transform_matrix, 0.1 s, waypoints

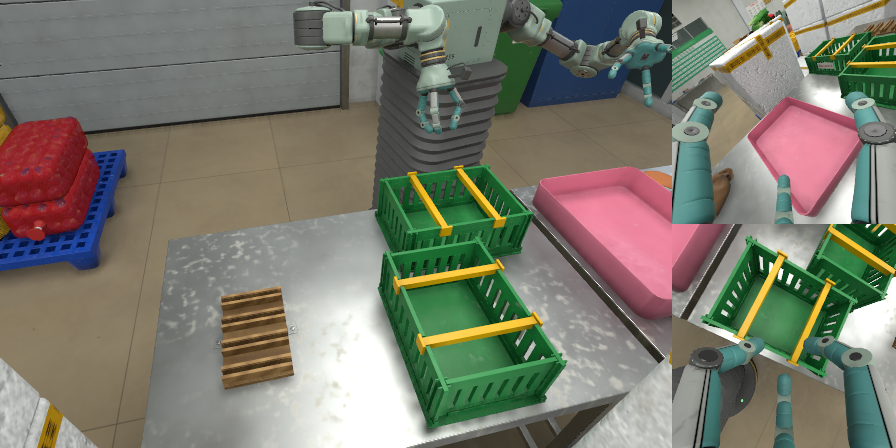R 424 -273 281, 47 0 -89, -17 -98 -9, 51, tips 0 -34 147, 29 17 147, -29 17 146. L 521 284 358, 73 -62 -29, -64 -77 2, 142, tips 0 82 147, 71 -41 147, -71 -41 147. Base. Camera 1189 -857 776, -70 27 -67, 37 93 -1
right matrix: 0.868 -0.174 0.465 0.424 -0.197 -0.980 0.001 -0.273 0.456 -0.093 -0.885 0.281; gripper: 0.051; thumb: 0.000 -0.034 0.147; index: 0.029 0.017 0.147; middle: -0.029 0.017 0.146
left matrix: 0.232 -0.641 0.732 0.521 -0.170 -0.767 -0.619 0.284 0.958 0.019 -0.287 0.358; gripper: 0.142; thumb: 0.000 0.082 0.147; index: 0.071 -0.041 0.147; middle: -0.071 -0.041 0.147
base: 0.000 0.000 0.000

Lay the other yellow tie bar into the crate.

done
